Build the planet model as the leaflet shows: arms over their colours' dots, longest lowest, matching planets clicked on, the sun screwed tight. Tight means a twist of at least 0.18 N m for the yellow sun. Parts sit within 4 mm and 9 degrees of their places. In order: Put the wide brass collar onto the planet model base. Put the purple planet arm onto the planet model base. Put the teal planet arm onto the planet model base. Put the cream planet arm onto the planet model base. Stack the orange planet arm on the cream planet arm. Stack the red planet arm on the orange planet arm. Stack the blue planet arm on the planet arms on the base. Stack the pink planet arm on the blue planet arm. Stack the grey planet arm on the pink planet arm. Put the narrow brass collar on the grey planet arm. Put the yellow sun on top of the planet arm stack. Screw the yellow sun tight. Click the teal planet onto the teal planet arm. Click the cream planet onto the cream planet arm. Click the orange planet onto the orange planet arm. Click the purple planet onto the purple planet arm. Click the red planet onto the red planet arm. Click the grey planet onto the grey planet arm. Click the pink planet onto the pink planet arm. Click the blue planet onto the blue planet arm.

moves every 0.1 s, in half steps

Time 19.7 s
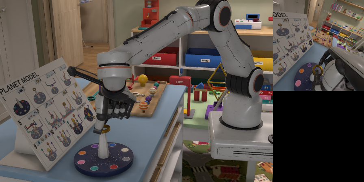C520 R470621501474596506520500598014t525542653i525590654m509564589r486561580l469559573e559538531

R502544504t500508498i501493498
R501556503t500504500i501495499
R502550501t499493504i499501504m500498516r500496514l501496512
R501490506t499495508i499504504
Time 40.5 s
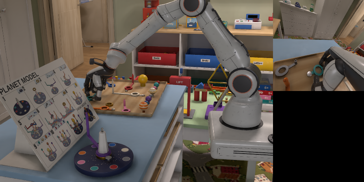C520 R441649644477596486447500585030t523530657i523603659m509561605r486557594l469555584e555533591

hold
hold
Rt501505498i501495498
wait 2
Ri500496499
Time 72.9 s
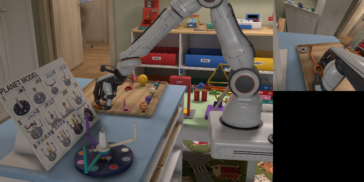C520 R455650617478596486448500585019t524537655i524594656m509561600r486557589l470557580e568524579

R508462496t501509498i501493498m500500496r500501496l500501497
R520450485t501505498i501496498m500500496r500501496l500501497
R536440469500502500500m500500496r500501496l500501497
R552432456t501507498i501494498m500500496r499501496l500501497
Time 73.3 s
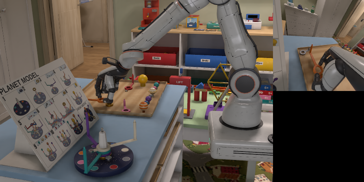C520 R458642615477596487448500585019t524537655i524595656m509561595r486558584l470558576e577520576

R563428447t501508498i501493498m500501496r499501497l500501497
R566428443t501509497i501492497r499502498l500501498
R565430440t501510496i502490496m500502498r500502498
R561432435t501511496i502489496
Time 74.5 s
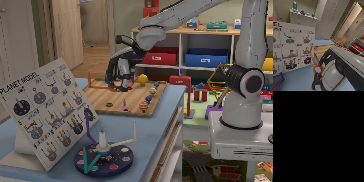C520 R477610562477597489451498587020t524538655i525594656m509564589r486561580l469559572e604516570

R474492393
R474492393497500501500
R477494392
R479496389497500501500
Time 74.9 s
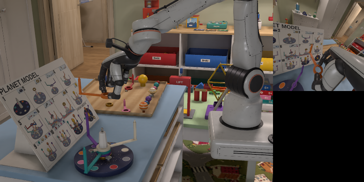C520 R471608536476597489452499588020t524538655i525594656m509564589r486561580l469559572e592517564

R487502392498500499500
R494508392
R502516395
R505524401497500501500
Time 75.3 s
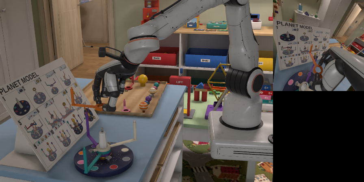C520 R469610512477597489453498588020t524538655i525595656m509564589r486561580l469559572e581520553

R506536421
R504546459
R502538489
hold
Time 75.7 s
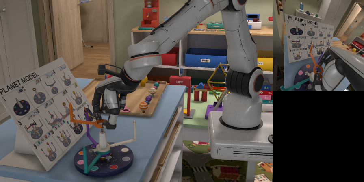C520 R470618501477597489453499588020t524538655i525594656m509564589r486561580l469559572e576523546

hold
hold
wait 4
R501498503
hold
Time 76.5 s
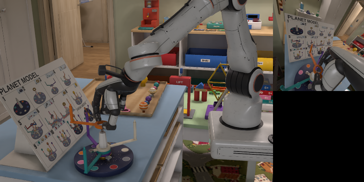C520 R470619501477597488453500588020t524538655i525595656m509564589r486561580l469559572e577523546

R501498503
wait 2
R502512501
R503526502500502500500
R503544502
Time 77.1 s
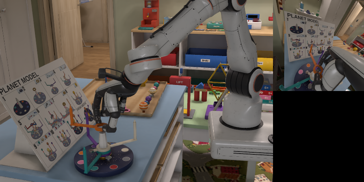C520 R470621501477597488453500588020t524538655i525595656m509564589r486561580l469559572e576524546

R502556501
R502556501
R502546501
R502530504
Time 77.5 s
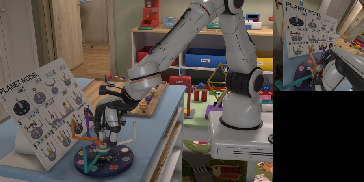C520 R470633501477597488454499589020t524538655i525595656m509564589r486561580l469559572e572526542

R501520503
R502508501
hold
hold
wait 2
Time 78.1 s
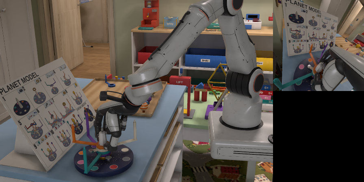C520 R470637501477597488453500588020t524538655i525594656m509564589r486561580l469559572e572527542

Rt501506498i500494498
Rt501500500i500499500
Rt500499500i500501500
Rt499498500i500502500
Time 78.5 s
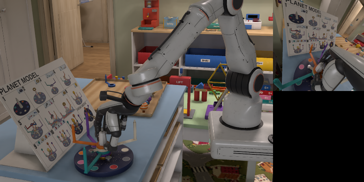C520 R470637501477597488453500588022t524536655i524596656m509564589r486561580l469559572e572527542

Rt499498500i500502500
Rt499497500i500503499
Rt500497500i500504500m500500502r500499501l500499501
Rm500499508r500497504l501497504
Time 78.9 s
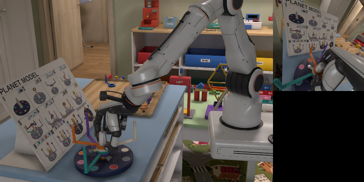C520 R470637501477597488453500588027t523533655i524600656m509563591r486561580l469559573e571527542

Rm500497510r500495506l501497508
Ri499500500m500498510r500498509l500499506
Ri499500500m500500507l500500503
Rm500501505r500500503l501500502
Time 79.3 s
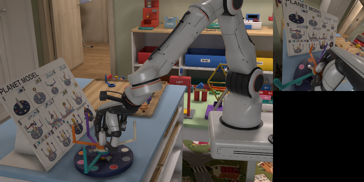C520 R470637501477597488453500588027t523532655i523600656m509561603r486557590l469556580e571527542

R502492501r500500503l501500502
R502478501r500500503l501500502
R502458501r500500503l500500503
R502440501m500500501
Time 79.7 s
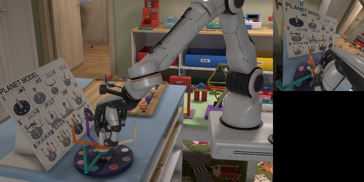C520 R470630501477597488453500589028t523532655i523600656m509562605r486557593l469556583e573526543

R503428514500506500500
R504422537500514500500l501499501
R507442563500524500500
R511478590500534500500
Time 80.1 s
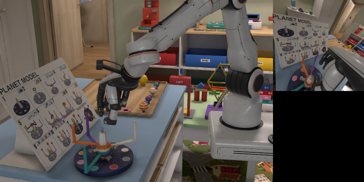C520 R470617508475596490463500593028t523532655i523600656m509562606r486557593l470555585e577522548

R511508604500538500500
R510514609501540498500
R512514610501542498500
R512514610503542499500
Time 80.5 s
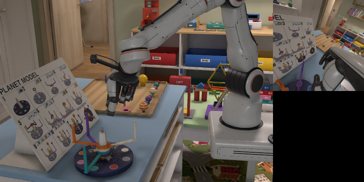C520 R473620535474596498495501600027t523532655i523600656m509562606r486557593l470555585e578521554

R512516610503542499500
R510516609503542499500
R512516610503542499500
R512516610503542499500
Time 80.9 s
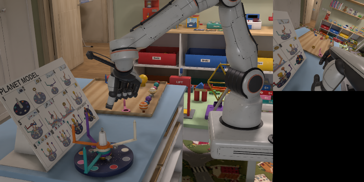C520 R475623556474596505522501597027t523532655i523601656m509562606r486557594l470555585e575521558

R512514610503542499500
R509514611501540498500
R510514609501540498500
R510516609503542499500
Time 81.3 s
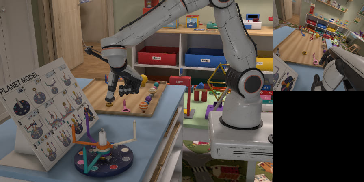C520 R477626583478597513554501584027t523532655i523600656m509562606r486557593l470555585e570522562

R512516610503542499500
R509514611503542499500
R510514609503540499500
R510516609503540499500
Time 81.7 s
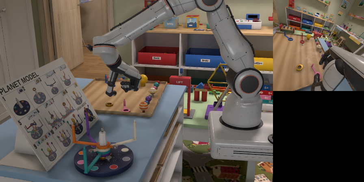C520 R480629607483597520577501564027t523532655i523601656m509562606r486557593l470555585e563526569

R510514609502540501500
R510514609502540501500
R509514611503540499500
R508514608501540498500
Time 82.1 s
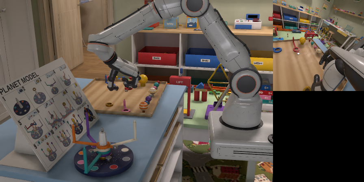C520 R482633631490597524593500537027t523532655i523600656m509562606r486557593l470555585e553531578

R510514609502540501500
R510514609502540501500
R510514606502538501500
R510514609502538501500
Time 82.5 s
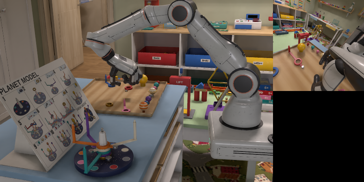C520 R484636652497597525599500510027t523532655i523600656m509562606r486557593l470555585e544542592

R510514609502538501500
R509514603502538501500
R505512591502532501500
R504508571502524501500
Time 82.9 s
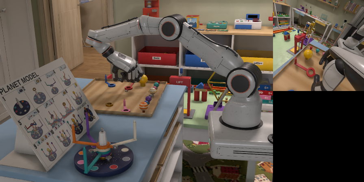C520 R486639676505597524598500479027t523532655i523600656m509562606r486557594l470555585e537559608

R504504547502516501500
hold
hold
R498496496
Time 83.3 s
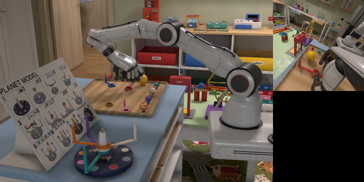C520 R487639680506597524597500474027t523532655i523600656m509562606r486557594l470555585e535566613

hold
R501498498
hold
hold
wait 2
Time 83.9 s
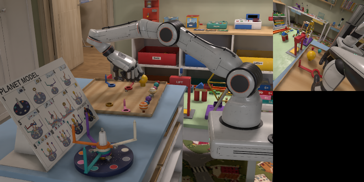C520 R487639680506597525597501475027t523532655i523600656m509562606r486557594l470555585e535565613

R502498497
hold
hold
hold
R501516498
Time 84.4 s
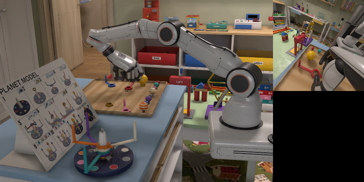C520 R487639680506597525597501475027t523532655i523600656m509562606r486557594l470555585e535565612

R501534498
R501538498
R500528500
R500524500
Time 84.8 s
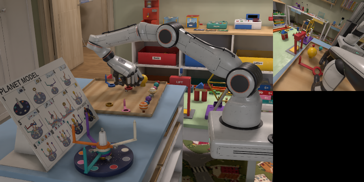C520 R486647680506597525597500475027t523532655i523600656m509562606r486557594l470555585e534567613

R501520498
R501510498
R501500498
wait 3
Rt501507500i501495500
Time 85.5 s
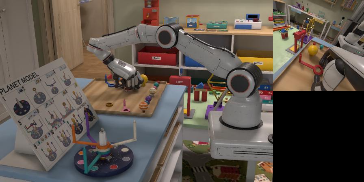C520 R486650680506597525597501475027t524532655i523600656m509562606r486557594l470555585e534568613

hold
Ri500495500
Rt499498500i499500500
Rt499502499i500496499m500500498r500500499l500501499
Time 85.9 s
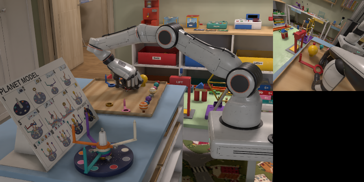C520 R486650680506597525597501475021t524537655i524596656m509562606r486557593l470555585e534568613

Rt500507497i501492497m500499495r500500496l501500496
Rt501511496i502489496l501501496
Rm500500495r500500496l501501496
R501490498t502512497i502489497m500500495r500500496l501501496
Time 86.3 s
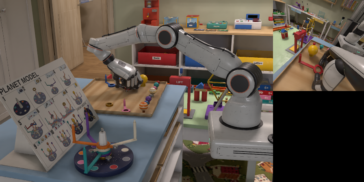C520 R486650680506597525597500475018t524538654i524594656m509561599r486557589l470557580e534568613

R501478498r500500496
R501458498m500500496r500501496l500501497
R503442499t501512496m500500496r499501496l500501497
R502424497501498498500
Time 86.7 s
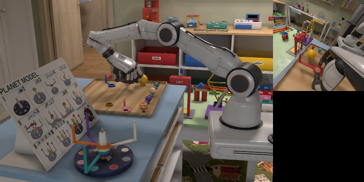C520 R486640680506597525597501475018t524539655i525594656m509561594r486557583l470558575e535566613

R501406491501496498500i501489495m500501496r499501497l500501497
R499410473500486500500t501513495i501488495r500501497
R501432450500470500500
R500456430501458498500m500502498r500502499l500501499
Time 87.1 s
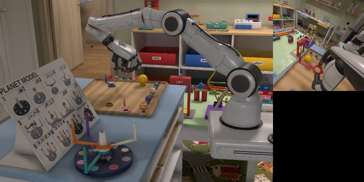C520 R486623673501597526600501492018t524539655i524593656m509562590r486558580l469559573e540554606

R497472416501452498500
R498484411501448498500
R498488411501448498500i502488495r499502499
R498488411500448500500
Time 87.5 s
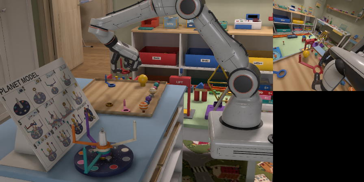C520 R484620654491596526595500532019t524539655i524593656m509564589r486561580l469560572e551535590

R497488413498448499500
R497488416498448499500
R497488416498448499500
R497488416500448500500
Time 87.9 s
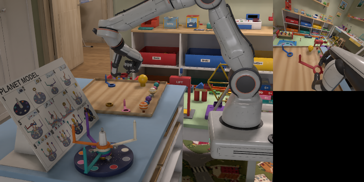C520 R482618635483596520575500567019t524539655i524593656m509564589r485561580l469560572e565525578

R496490417500448500500
R497488416497448501500
R496488417497448501500
R496488417499446502500
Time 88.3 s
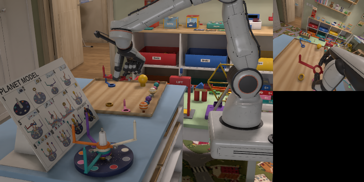C520 R481616616476596512542499591019t524539655i524593656m509564589r485561580l469560572e580519571

R496490417499446502500
R496488417497446501500
R493490418498448499500
R493490418498448499500
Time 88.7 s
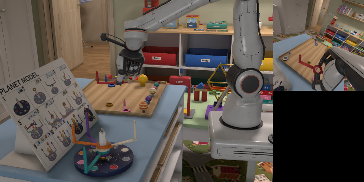C520 R479615597474597502502499600019t524539655i524593656m509564589r485561580l469560572e593516569

R493490418497446501500
R492488419497446501500
R493488418497446501500
R492488419497446501500
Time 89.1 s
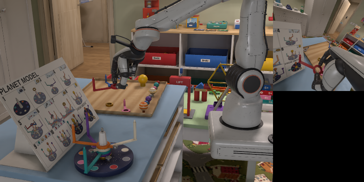C520 R477613578476597492462499593019t524539655i524593656m509564589r485561580l469560572e603516570

R491488418496446502500
R491488418496446502500
R491490418497446501500
R490488420497446501500
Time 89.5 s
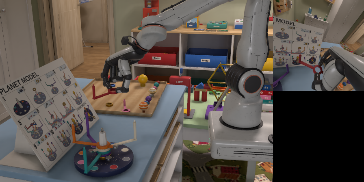C520 R476611561481597484432499573019t524539655i524593656m509564589r485561580l469560572e609516571

R488488419497446501500
R489488417496446502500
R488488419496448502500
R488488419497448501500
